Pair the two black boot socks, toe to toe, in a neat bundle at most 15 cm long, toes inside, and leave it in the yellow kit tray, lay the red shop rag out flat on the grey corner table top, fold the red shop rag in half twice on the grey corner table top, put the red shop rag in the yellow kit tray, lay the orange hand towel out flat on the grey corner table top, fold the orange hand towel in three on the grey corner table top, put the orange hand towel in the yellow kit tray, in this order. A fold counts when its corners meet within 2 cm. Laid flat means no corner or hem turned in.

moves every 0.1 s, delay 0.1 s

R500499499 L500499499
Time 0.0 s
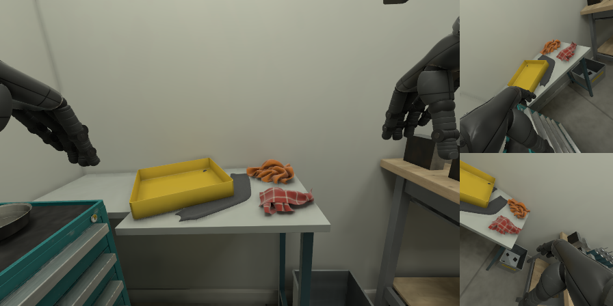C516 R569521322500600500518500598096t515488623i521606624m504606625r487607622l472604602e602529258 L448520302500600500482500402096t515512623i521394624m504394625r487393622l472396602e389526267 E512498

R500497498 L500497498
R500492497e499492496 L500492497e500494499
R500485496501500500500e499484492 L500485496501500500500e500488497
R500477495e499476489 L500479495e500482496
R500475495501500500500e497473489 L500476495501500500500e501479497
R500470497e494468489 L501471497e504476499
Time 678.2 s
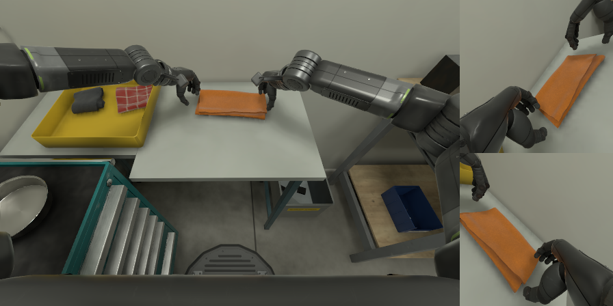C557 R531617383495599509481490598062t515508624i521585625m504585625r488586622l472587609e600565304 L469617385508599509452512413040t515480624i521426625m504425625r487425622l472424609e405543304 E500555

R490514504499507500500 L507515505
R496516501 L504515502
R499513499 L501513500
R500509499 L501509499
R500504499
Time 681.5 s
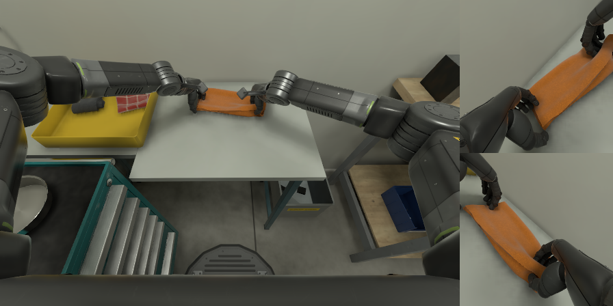C557 R526630385494599509484490598025t516531622i521570624m504572624r488570622l472571609e593571306 L472630391506600507470509405056t515488624i521417625m504416625r487419622l472417609e416550310 E500555

Rt499495502r500497500l500498500 Lm500504500
R501501498r500497500l500498500 Li499501500
R501500498i500499500m500498500r500497499l500497500 L500499498m500503500
R501498498r500497499 L500497498i500501500m500503500
R501495498 L500493499
R501490498r500498500 L500488499
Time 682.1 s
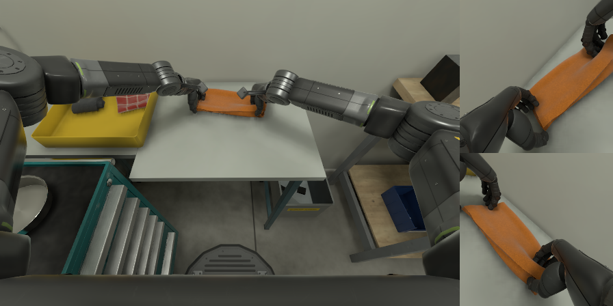C557 R526630384494599509484490598029t515526624i521570625m504570625r488565621l472566609e593571306 L472630391506600507470509405054t515488624i521419625m504419626r487419622l472417609e416550310 E500555

R501485499 L500484499
R500482499i500499500m500499500l500499500 L501481499m500499500
R500482499r500499500 L501483498
R500486499 L500486499m500498500
R500491499t500499500m500501500r500502500l500502500 L500491499e502492500
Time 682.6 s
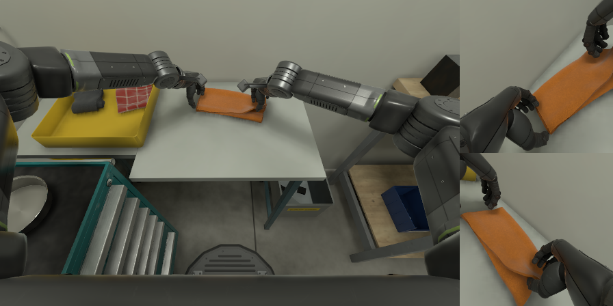C557 R526623384494599509484490598028t515526624i521569625m504569625r488563621l472566609e594569306 L472623391506600507470509405053t515488624i521419625m504420626r487419622l472417609e414546309 E500555

R500495499t500493500i500506500m500506500r500509500l500512500 L500495499e503495501
Rt500490500i500509500m500509500r500515500
Rl501510500
Rl501505500
hold
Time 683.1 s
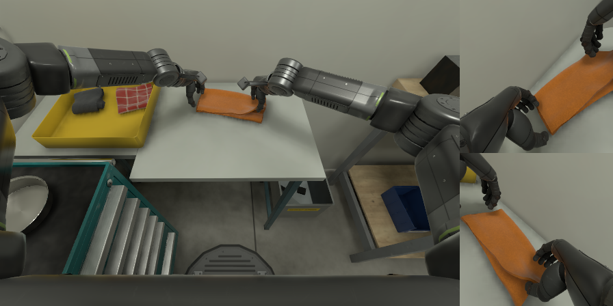C557 R526622384494599509484490598046t515517624i521577625m504577625r488578622l472578609e595568306 L472622391506600507470509405054t515488624i521419625m504419626r487419622l472417609e415545309 E500555

Rl500502500
Rt500498500i500502500m500502500r500502500l500503500
Rt500492500i500508500m500508500r500508500l500508500
R500499498t500487500i500513500m500513500r500513500l500511499
R500499496t500488500i500512500m500512500r500511500l500509499
R500499495t500493500m500507500
R501499494i500502500l500502499
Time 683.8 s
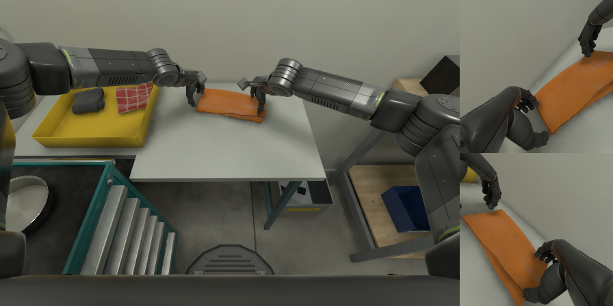C557 R526622384495599509484490598070t515504625i521590625m504590625r488590622l472591608e595568306 L472622391506600507470509405054t515488624i521419625m504419626r487419622l472417609e415545309 E500555

R500499494
R500499494
R499499495
R500499496
R500499497
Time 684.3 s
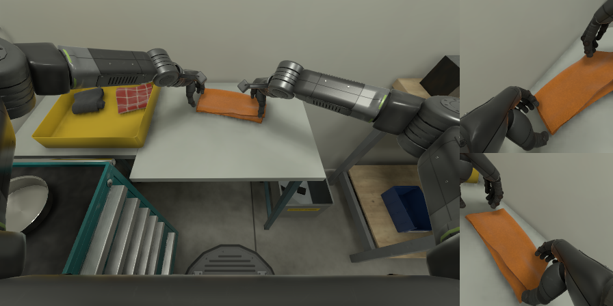C557 R526622382495599509484490598075t515502624i521592625m504592625r488592622l473590609e596568305 L472622391506600507470509405054t515488624i521419625m504419626r487419622l472417609e415545309 E500555

hold
hold
R500499499500499499500i500499500m500499500r500499500l499500500 Lt500499500m500501500r500501500
R501498500500497499500t500506500i500494500m500494500r500494500l499495500 L503499498500498499500t500495500i500505500m500505500r500505500l500505500
R502498501499494499500t500511500i500488500m500488500r500488500l499490500 L506498497501497499500
R504498504497489498500t500511500i500488500m500488500r500488500l500491500 L512498496501494498500t500495500i500505500m500505500r500505500l500505500
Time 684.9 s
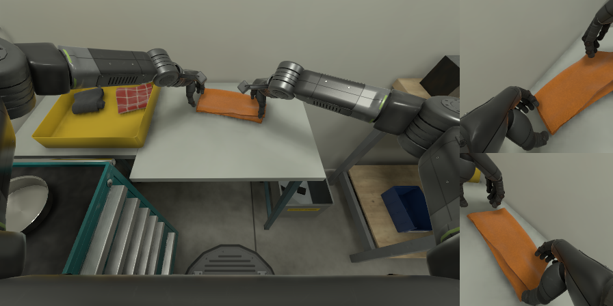C557 R526622381495600509482491598072t515503625i521590625m504590625r488590622l473588610e596568305 L472622391506600507471509405051t515486624i521420625m504420626r487420622l472418609e415545309 E500555

R506498506496485497500t500511500i500488500m500488500r500488500l500490500 L516499494501492498500t500499500i500501500m500501500
R507497508496481496500t500510500i500488500m500488500r500488500l500489500 L520500493502490497500t501492499i500504499m500502499
R507498508496480496500t500510500i500488500m500488500r500488500l500490500 L521500492502489496500t500501500i500501500m500501500
R507497508496480496500t500510500i500493500m500490500r500495500l500496500 L521499492502489496500t500493499i500504499m500503499
R507497508495480496500t500510500i500495500m500495500r500495500l500497500 L521498493502489496500t500502500i500499500m500499500
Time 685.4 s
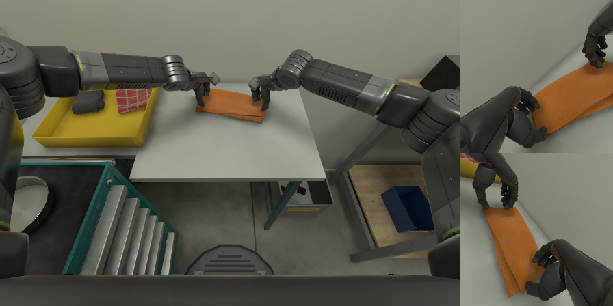C557 R529622384499600502459498591036t515520625i521570625m504570625r488570622l472570610e596565306 L479622389509599511484512402038t515479624i521426625m504425625r487425622l472423609e417546310 E500555

R507497508495479496500t500504500i500497500m500497500 L521498493502489497500m500500501e514504505
R507498508495479496500i500499500m500499500r500497500 L521499492502489496500t500503501i500499501m500499501e516505506
R506498508496479496500t500505498i500496499m500498499 L522499492502489496500e516504505
R506498508496480496500t500502500i500499500m500499500 L521499493502489496500
R505500506497482497500t500504499i500498500 L521501494502491497500
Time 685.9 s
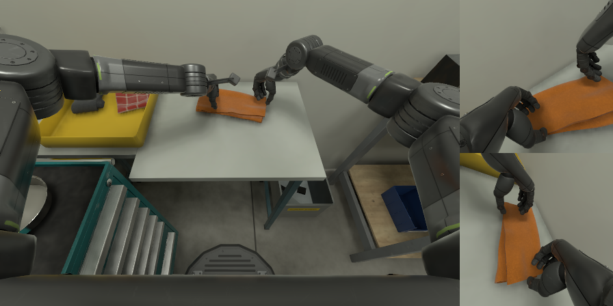C557 R532621388506600494431508572022t515528624i521565625m504564625r488565622l472567610e589564309 L489621386513598516503515401041t515481624i521426625m504425626r487425622l472423609e423548312 E500555

R504502504497486497500t501507499i500497500m500499500 L519503495502492498500
R503505502498491498500t500499500i500501500m500501500 L517506496
R501507500m500501500 L515508497500498499500
R501507499 L511507499
R499504499 L508504499
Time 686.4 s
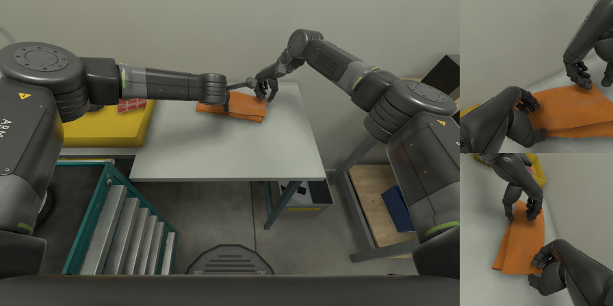C557 R534623390511599492418514556019t515530624i521564625m504564625r488565622l472567610e580566312 L499624385515597519514517403040t515481624i521426626m504425626r487425622l472423609e432553314 E500555

R499501499
R499500499 L501500499
hold
hold
hold
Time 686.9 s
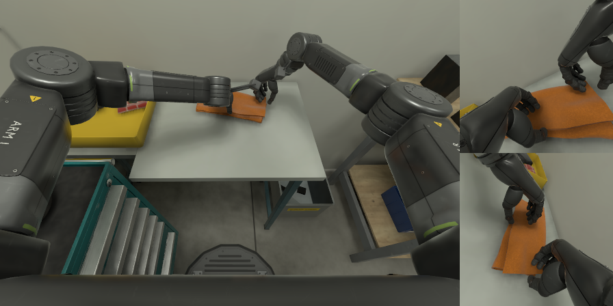C557 R534624391511599492418514556020t515529624i521564625m504564625r488565622l472567610e580566312 L501625385515597519514517402040t515481624i521426626m504425626r487425622l472423609e433553314 E500555

R500500499 L499500499
R500501498 L499501498
R500504498 L499504498
R500506498 L500506498
R499508499 L500508499
R499507499 L500508499e505504501
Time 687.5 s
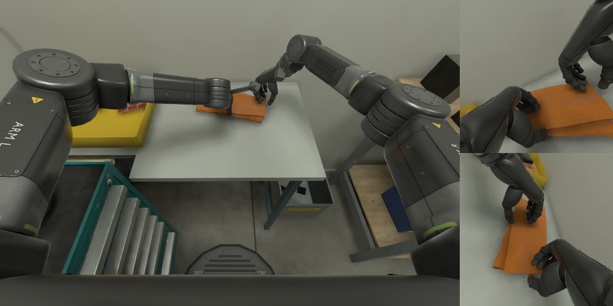C557 R534626391511599492419514556020t515529624i521564625m504564625r488565622l472567610e580567312 L501627384515597519514517402040t515481624i521426626m504425626r487425622l472423609e433554314 E500555

R499505499 L499506498
R500503499 L499503498
hold
hold
Lm500501499
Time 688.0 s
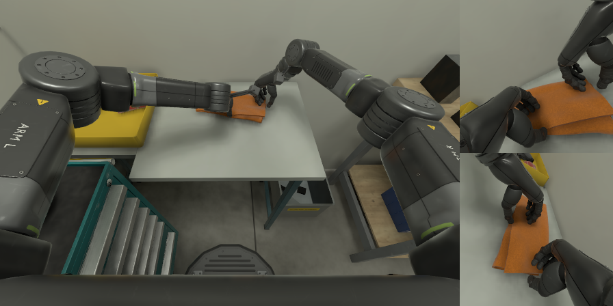C557 R534629391511599492418514556020t515529624i521564625m504564625r488565622l472567610e579569312 L501629384515597519514517403040t515480624i521426626m504425626r487425622l472423609e433555315 E500555

hold
Rm500500501
L500501499t499501500
hold
Rm500501500 L500501499499500500500
L499501499498500500500r500500499
Ri500501501
hold
Lm499501501
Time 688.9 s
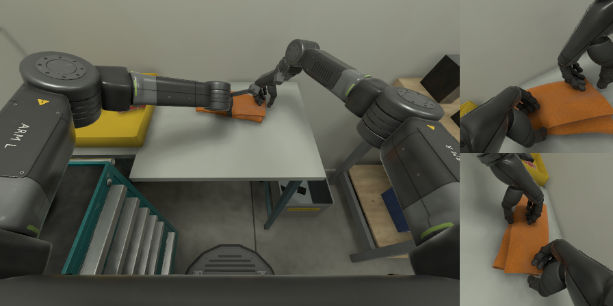C557 R534629391511599492418514556020t515529624i521564625m504564625r488565622l472567610e579569312 L501630384515597517514515402039t515480624i521426626m504426625r487425621l472423609e434555315 E500555

Lr500501500
Ri500502500m500501501 Lt499502500
Lt499504500i500497500m500498500r500498501l500498500
L499501501499499500500t499511500i500492500m500491500r500491501l501494500
L499501502498499500500t499512500m500490500r500490500
L499501503498500500500t499511500m501490500r500491500l500495500
L499500503t500507500r500494500
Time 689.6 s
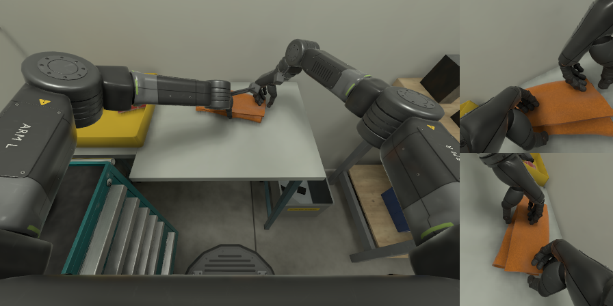C557 R534629391511599492418514556020t515529624i521564625m504564626r488565622l472567610e579569312 L501630385515598516515514402056t514490624i521419626m504418625r487417622l473417609e434556315 E500555

L499499503498500499500t501499500
L499499503t501496500r500499500
L499499502r500501500
Lm499499500
Ri499501500 Lt500496500i500502500m499500500r500504500l500504500
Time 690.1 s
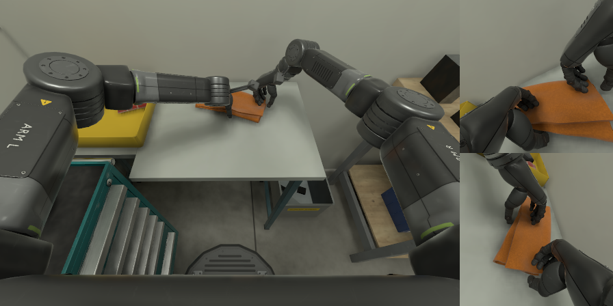C557 R534629391511599492418514556020t515529624i521565625m504564626r488565622l472567610e579569312 L501630386516598514515512402058t515490624i521418626m505415625r488414622l472415609e435556315 E500555

Lt501492500i500505500m500502500r500508500l500505500
Lt501489499i500506499m500503499r500508500
Rm499502500 Lt500492500m500504500r500507500l500503500
R500500498 Lt500496500i500504500m500504500r500507500l500504500
Ri501501501 Lt499500500r500507500l500505500
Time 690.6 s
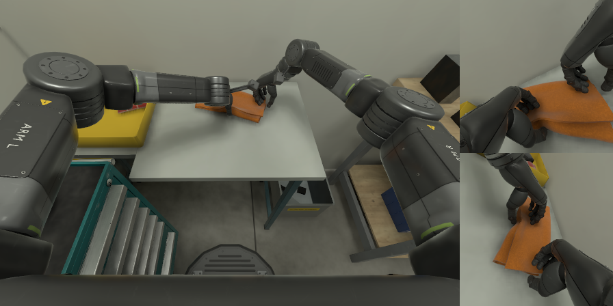C557 R534629391511599492418514556020t515529624i520565625m504564625r488565622l472567610e579569312 L500630387516598514515512402043t516479624i521424625m504419625r488421622l472421609e435556315 E500555

Lt500501500m500503500r500506500l500505500
Rm500501500 Li500502500r500505500
Rm501501500 Ll500502500
Lr500504500l500502500
Ri500500499 Lm500501501
Rm500501501
L500500498
L500500497i500501500r500503499l500501500
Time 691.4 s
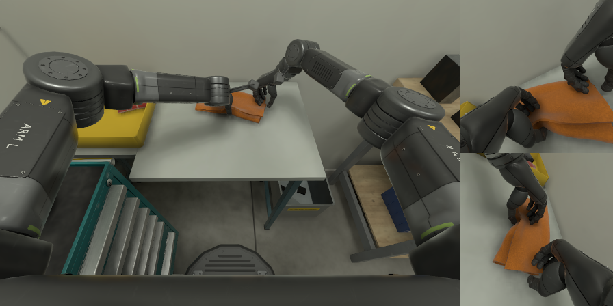C557 R534629391511599492419514556021t515529624i521565625m504565625r488565622l472567610e579569312 L500630387515598514515512402040t515480624i521427625m504424625r488428622l472428609e435556315 E500555

L500500495
L500500494
Ri500500501 L501500493
L501500493
Rm500500501 L501500494
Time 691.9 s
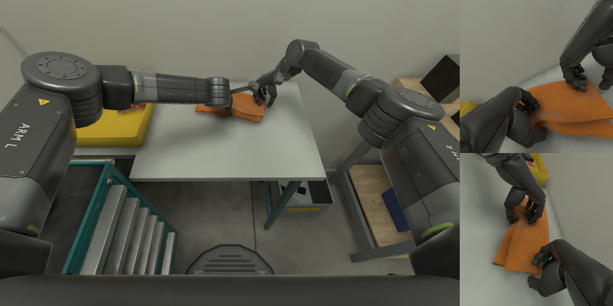C557 R534629391511599492419514556021t515529624i521565625m504565625r488565622l472567610e579569312 L501630385515598514515512402039t515480624i521427625m504424625r488429622l472429609e434555315 E500555

L500500495
hold
hold
hold
L500495498
Rm500501500 L500490498499500500500t500503500i500498500m500498500r500498500l500497500
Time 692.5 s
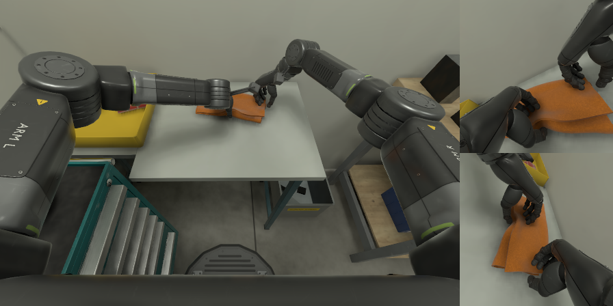C557 R534629391511599492419513556020t515529624i521564626m504564626r488565622l472567610e579569312 L501630384516598514515512402039t515480624i521427625m504424625r488429622l472429609e433555315 E500555

Ri501500500 L498483498499501500500t500507500i500493500m500494500r500491500l501493500e498487500
L495480499499502501500t500510500i500489500m500492500r500488500l500485500
Ri500500499 L486481500499506503500r500488500l500488500
L476487502497509505500
L467491504496512507500l500498500
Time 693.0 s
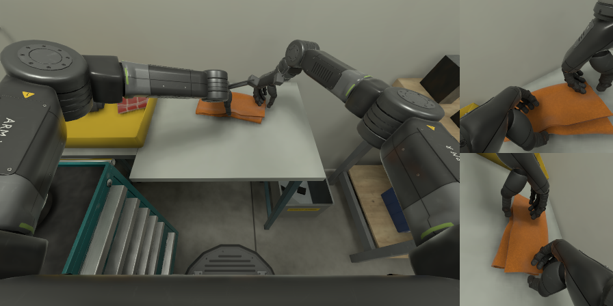C557 R534629391511599492419513556020t515529624i522564625m504564625r488565622l472567610e579569312 L499624383514598512511511401057t515489624i521417625m504417625r488418622l472415610e431550314 E500555

L465494505495514507500
L463494505495515507500e480488494
L464495505495515507500
Ri500501501 L470495504496512507500
L478496503497509505500
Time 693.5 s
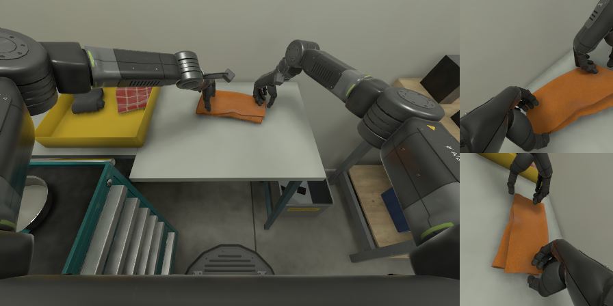C557 R534629391511599492419514556020t515529624i521564625m504564625r488565622l472567610e579569312 L482621385505600503489503401060t515491624i521416625m504416625r488415622l472413610e421545311 E500555

L488497501
L494498500500502501500
hold
hold
L500502499
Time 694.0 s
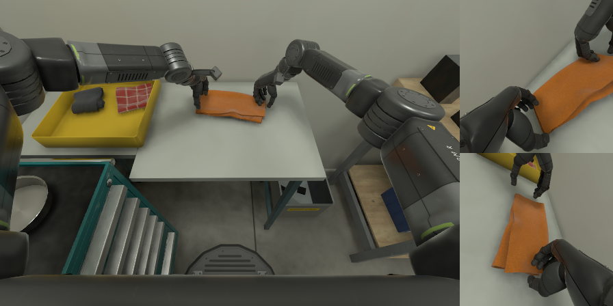C557 R534629391511599492419514556020t515529624i521564625m504564625r488565622l472567610e579569312 L476620386500600500480500402060t515491624i521416625m504416625r488415622l472413610e418544310 E500555

L500506499
L499512500
L498515500
L498516500
Ri500502500 L499514499
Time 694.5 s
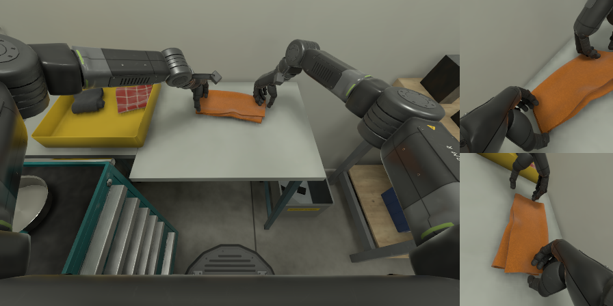C557 R534629391511599492419514556020t515529624i521564625m504564625r488565622l472567610e579569312 L476624386500600500480500402060t515491624i521416625m504416625r488415622l472413610e418547310 E500555

L500511499
L500507499
Ri500502501 L500504499
L500503499
hold
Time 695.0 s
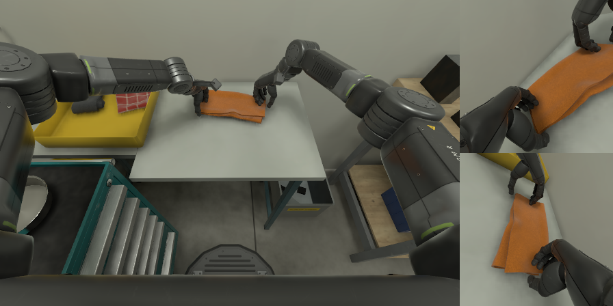C557 R534629391511599492419514556020t515529624i521564625m504564625r488565622l472567610e579569312 L476629387500600500480500402060t515491624i521416625m504416625r488415622l472413610e419550311 E500555

hold
hold
L500500500498500501500t500495500i500505500m500505500r500505500l501504500
L500499502497500501500t500493500i500503500m500501500r500507500l501506500
L501499503496500501500t500497500i500502500m500502500r500502500l500500499
L501499502t500497500i500502500m500501500r500504500l500503499e508500503
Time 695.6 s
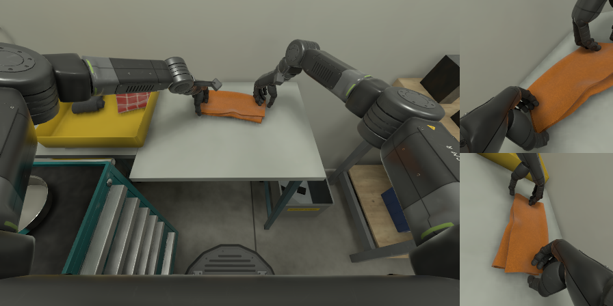C557 R534629391511599492419514556020t515529624i521564626m504564625r488565622l472567610e579569312 L476629387499600499480499402053t515487624i521419625m504419625r488419622l473417610e420550311 E500555

L501499501498500500500t500490499i500506500m500503500r500504500l500505500e506500502
Lt501482497i500509499m500505499r500505500e504498501
Rm499501500 Li500509499m500505500r500504500l500505500
L499500499t500493499m500505500r500505500l500505500
Lt499501501r500506500l500505500
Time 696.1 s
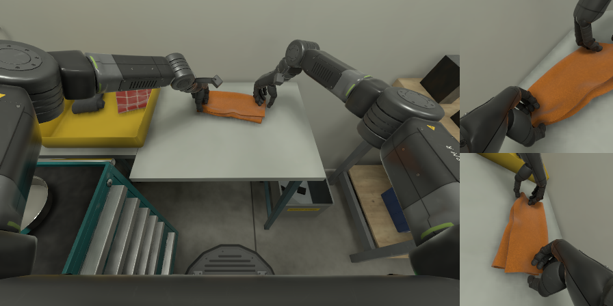C557 R534629391511599492419514556020t515529624i521564626m504564625r488565622l472567610e579569312 L476629388499600496480496402030t516471622i521426625m504424624r488425622l473423609e422550312 E500555

Rm500501500 Lt499504501i500502500m500503500r500506500l500505500
Lt500504502l500504500
Lt500504501
Li500500501m500500501r500502500l500502500
Rm501501501 Lm500501501
Lt500501500
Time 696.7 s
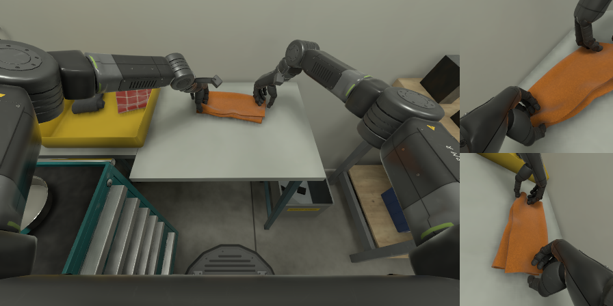C557 R534629391511599492419514556020t515529624i521564626m504565625r488565622l472567610e579569312 L476629388499600496480496402031t515475624i521429625m504428625r488433622l473431609e422550312 E500555

Lt500499500i500501500r500501500l500501500
L500499499t500493499i500504499m500503499
Ri500502500m500500501 L500498499501500500500t501487498i500507499m500504499r500501500l500501500
L500497499502500500500t501485497i500508498m500505499l500501500
L500496498503500499500t501488497i500507498m500505499r500502500l500502500
L499496498t500492498i500506499m500505500r500504500l500504500
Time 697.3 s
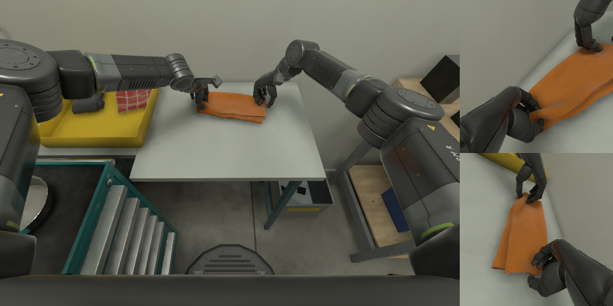C557 R534629391511599492419514556020t515529624i521564625m504564626r488565622l472567610e579569312 L476629388499600497480497402013t516463622i521437624m504433624r488434622l472432609e421549312 E500555

L499496498502500500500
Lt500496499i500504500m500503500r500503500l500503500
Rm499501500 Lt500496499i500505499m500503499r500503500l500503500
Lt500495499m500504500r500503500l500503500
Li500505499r500503500l500503500
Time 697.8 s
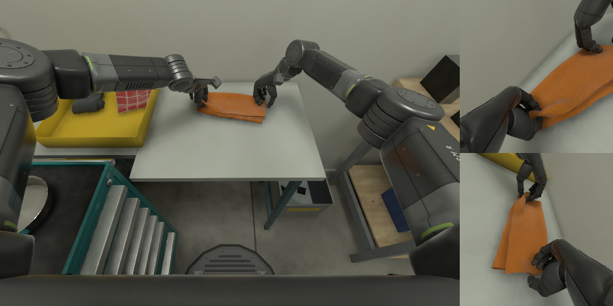C557 R534629391511599492419514556020t515529624i521564625m504564626r488565622l472567610e579569312 L476628388500600500480500402004t516459621i521440624m504438624r488440622l472438609e420549311 E500555

Lt500494498m500503500
Lt500493498i499506499m500503499r500502500l500502500
Rm500501500 Li499507499m500504499r500502500l500502500
Li499507498r500502500
Lt501491497i500508498m500504499r500502500l500502500
Ri501501501 Lr500502500l500502500
Rm501500500 Lm500504499
Lt501490496i499508497
Lr500501500l500501500
L500498500m500504498
Ri500502500 L500497500
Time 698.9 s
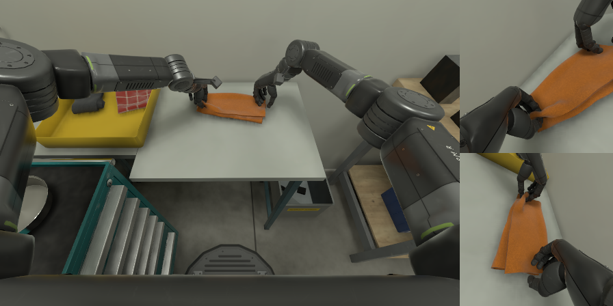C557 R534629391511599492419514556020t515529624i522564626m505564625r488565622l472567610e579569312 L476628388500600500480500402002t516459622i520441625m504442625r488446622l472444609e420549311 E500555

L500495501i500509497
Ri499502500 L500493502
Rm499501501 L500492502
L499492503
L499492502
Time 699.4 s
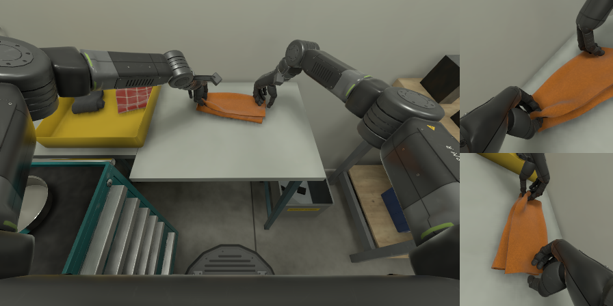C557 R534629391511599492419514556020t515529624i521564625m504564625r488565622l472567610e579569312 L476626389500600500480499402002t516458622i521441625m504442625r488446622l472444609e420548311 E500555

L499494502
L500496500
hold
R500500499
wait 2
L500500499501500499500
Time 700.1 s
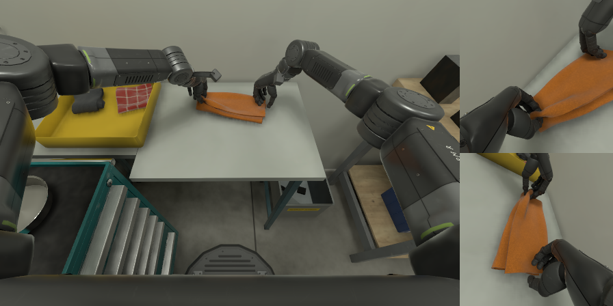C557 R534629391511599492418514556020t515529624i521564625m504564625r488565622l472567610e579569312 L475624390500600500480500402002t516458622i521441625m504442625r488446622l472444609e421547311 E500555

Ri501501500 L500501499502500499500
Rm501500500 L499504498504500499500
L499505498506500499500
Ri500501501 L498507497507500499500
L498507497507500499500
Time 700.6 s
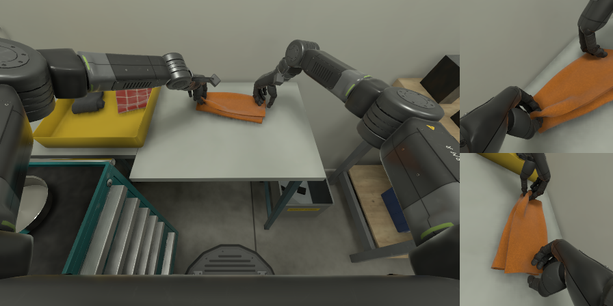C557 R534629391511599492419514556020t515529624i521564625m505564625r488565622l472567610e579569312 L475626390501600505480506402002t516458622i521441625m504442625r488446622l472444609e419548311 E500555

L498507497507500499500
L499506498507500498500e494508498
L500505498506500498500e495507498
Ri500502500m499501500 L499503498
hold
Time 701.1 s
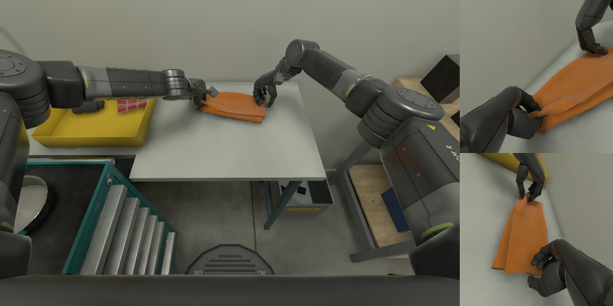C557 R534629391511599492419514556020t515529624i521564626m505564625r488565622l472567610e579569312 L475629390503599516480516403001t516458622i521441625m504442625r488446622l472444609e416551310 E500555

Rm499501501 L500500499501500500500
hold
hold
hold
L500500501t500493498i500507498m500502499r500499500l500499500
L500499502t499504500i500499499m500495500r499492501l499492501
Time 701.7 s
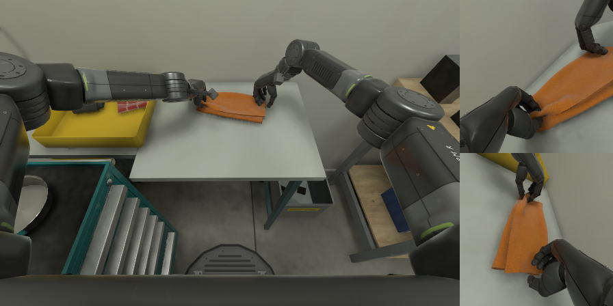C557 R534629391511599492419514556020t515529624i521564625m504564626r488565622l472567610e579569312 L475629390504598517480517404001t516458622i521441625m504442625r488446622l472444609e415552309 E500555

Rm500501500 L500499503501500500500t499516502i500490500m500488500r500486500l500486500
L501499503t499520502i500487500m500487500r500483500l501484500
L501499503t499519502i500488501m500490501l501489499
L501498503501500500500t499513501
Rm501501501 L501498503502500500500t500509500i500498500
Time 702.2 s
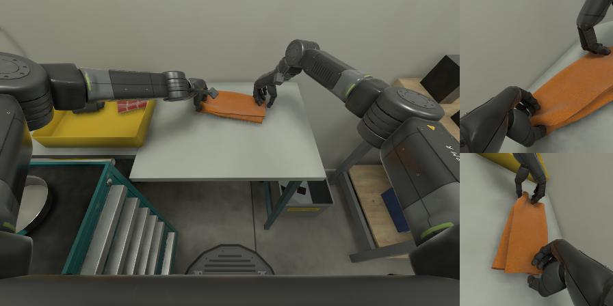C557 R534629391511599492418514556020t515529624i521564625m504564625r488565622l472567610e579569312 L475629391504598518480518404035t515478624i521428625m504428625r487428622l472427609e416553310 E500555

L501498503t500505500l500499500
L501498503501500499500t500502500
L500498502501500499500t500499500m500501500r500502500l500501500
Rm500501500 L500498501t501491499i500503499m500502499r500506500l500506500
Lt501484498i500506499m500504499
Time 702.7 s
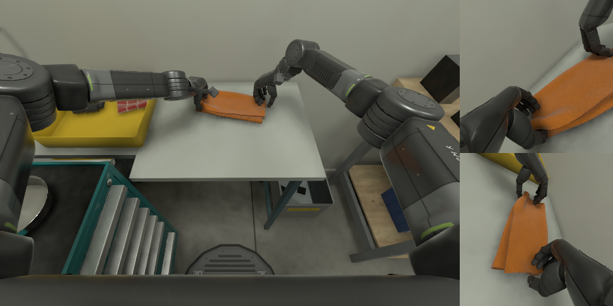C557 R534629391511599492419514556020t515529624i521564625m505564626r488565622l472567610e579569312 L475629393504598520480520404041t515484624i521428625m504428625r487428622l472426609e416553310 E500555

Ri499502501 Lt501481497i500508499m500504499
Rm499501500 Lt500502501i500497501m500498501r500495500l500495500
Li500495501
hold
Ri500502500 Lm500499500
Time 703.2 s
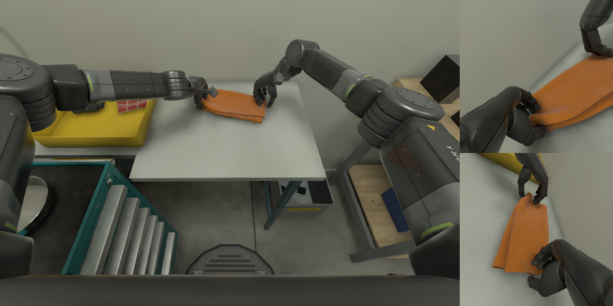C557 R534629391511599492418514556020t515529624i520564626m504564625r488565622l472567610e579569312 L475629393504598520481520404034t515477624i521428625m504428626r487427622l472426609e416553310 E500555

Ri501502500m500501501
hold
L500498499499500501500
L500497500498500501500
L501495501496500501500
L501494501494500501500
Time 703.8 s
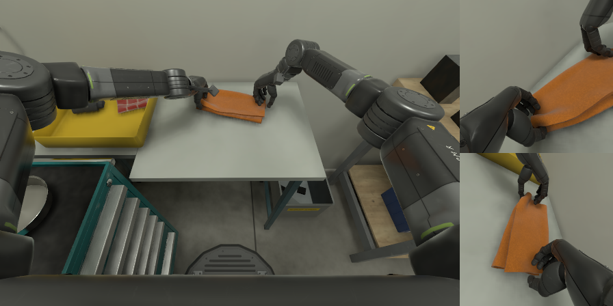C557 R534629391511599492419514556020t515529624i521565625m504564625r488565622l472567610e579569312 L475628393504598518480519404035t515478624i521428625m504428625r487427622l472425609e417553310 E500555

L501493501493500502500
L500493501493500502500e514488505
Rm501501500 L500494500494500501500
L501495500496500500500
Ri500501500
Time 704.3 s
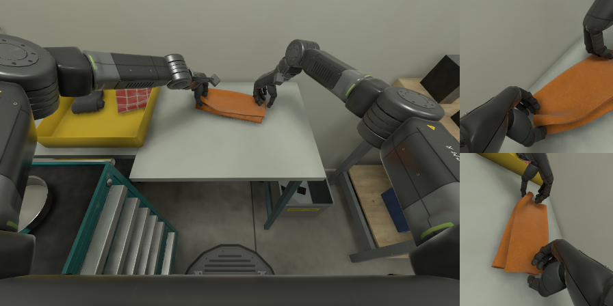C557 R534629391511599492419514556020t515529624i521565625m504564625r488565622l472567610e579569312 L475626394502600508480508402035t515478624i521428625m504428625r487427622l472425609e421548312 E500555

Rm500501501
hold
Ri500501501
hold
L500498499
Rm499501500
L500496499
Ri500501500 L500495499
L500494499
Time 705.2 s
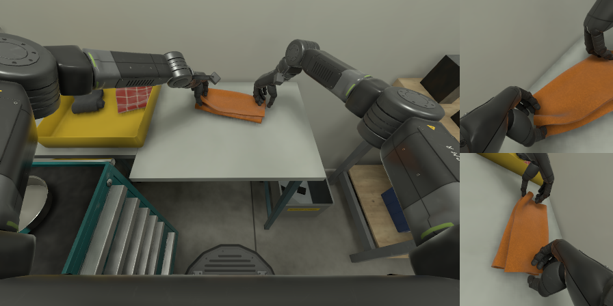C557 R534629391511599492419514556020t515529624i521564626m504564625r488565622l472567610e579569312 L476625394502600507480507402035t515478624i521428625m504428625r487427622l472425609e422547312 E500555

hold
L499497499
Rm500501501
L500498499
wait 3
Rm501501500 Lt500495500i500504500m500505500r500505500l500505500
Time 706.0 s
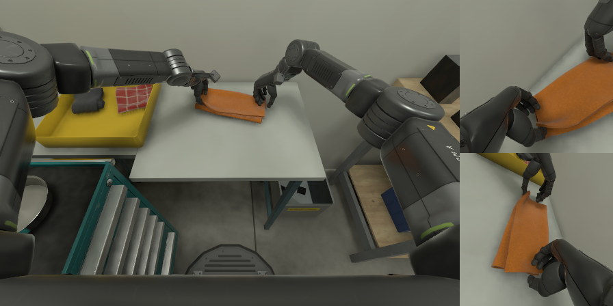C557 R534629391511599492419514556020t515529624i521564626m504564626r488565622l472567610e579569312 L476624394502600507480507402035t515478624i521428625m504428625r487427622l472425609e422547312 E500555

Lt500494500i500505500r500506500
Li500505500m500505500r500506500l501505500
Lt500495500i500505500m500505500r500506500l501505500
Lt500496500i500505500m500505500r500506500l500505500
Lt500496500i500505500m500505500r500506500l500505500
